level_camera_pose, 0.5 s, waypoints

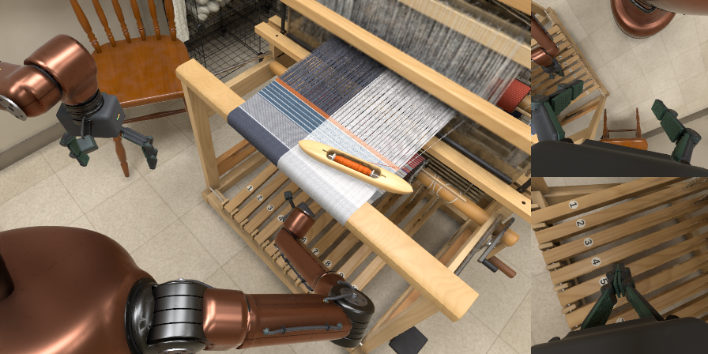R 126 1212 636, 6 82 56, 77 -40 50, 0. L -315 649 458, 0 100 0, -100 0 5, 138. Camera 1470, 1 84 55, 100 -1 0
R531803409506582556577460550000 L421662364500600500400500505138

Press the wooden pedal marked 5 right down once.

R555812427527582551571447547000
